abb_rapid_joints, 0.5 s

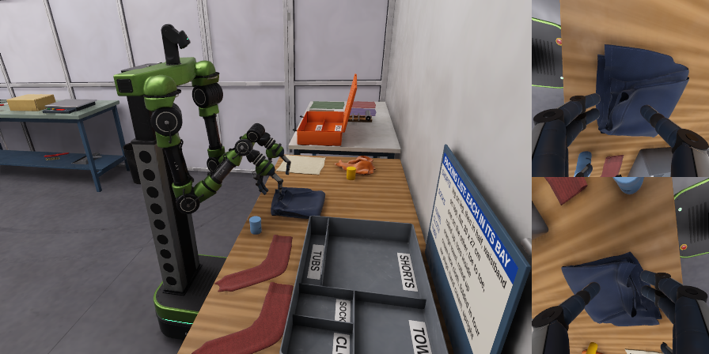R joints -27 -1 136 -26 -88 -147, 467 -87 133, 23 8 -97, -95 25 -20, 55, tips 0 -37 145, 12 35 147, -12 36 147. L joints -22 -2 137 -16 -85 -156, 468 96 134, 21 -11 -97, 97 11 20, 55, tips 0 36 146, 12 -36 147, -12 -36 147. Torso joints 557. Base. Camera 774 -1437 849, -22 88 -42, 97 22 -5
T_ROB_R: MoveAbsJ [-26.5,-1.4,135.8,-26.2,-87.8,-146.7], vmax, fine, tool0;
T_ROB_R: g_MoveTo 55.3;
T_ROB_R: Set_thumb [0.0,-36.8,145.5];
T_ROB_R: Set_index [11.5,35.4,146.5];
T_ROB_R: Set_middle [-11.5,35.7,146.5];
T_ROB_L: MoveAbsJ [-21.7,-2.3,137.1,-16.4,-85.0,-155.9], vmax, fine, tool0;
T_ROB_L: g_MoveTo 54.9;
T_ROB_L: Set_thumb [0.0,36.5,145.7];
T_ROB_L: Set_index [11.5,-35.6,146.8];
T_ROB_L: Set_middle [-11.5,-35.5,146.8];
Set_torso [557.1];
Set_base [0.0,0.0,0.0];

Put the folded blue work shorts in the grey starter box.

T_ROB_R: MoveAbsJ [-21.2,15.6,123.1,-23.6,-96.8,-154.8], vmax, fine, tool0;
T_ROB_R: g_MoveTo 55.2;
T_ROB_R: Set_thumb [0.0,-36.8,145.9];
T_ROB_R: Set_index [11.5,34.6,146.6];
T_ROB_R: Set_middle [-11.5,35.8,146.5];
T_ROB_L: MoveAbsJ [-15.8,14.1,125.4,-17.6,-95.6,-160.1], vmax, fine, tool0;
T_ROB_L: Set_thumb [0.0,36.4,145.7];
T_ROB_L: Set_index [11.5,-36.2,146.6];
T_ROB_L: Set_middle [-11.5,-35.2,146.7];
Set_base [0.1,0.0,0.0];
